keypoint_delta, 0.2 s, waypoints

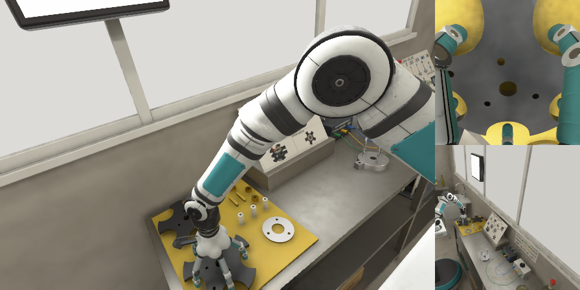R -102 627 401, 1 100 0, 73 -1 68, 150, tips 0 -83 147, 79 -26 147, 49 67 146, -49 67 147, -79 -26 147. Base. Camera 1489, -8 48 87, 99 16 0

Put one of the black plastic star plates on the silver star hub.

R501503499496499497502499504t500500500i500500500m500500501r500500501l500501500 B500500500
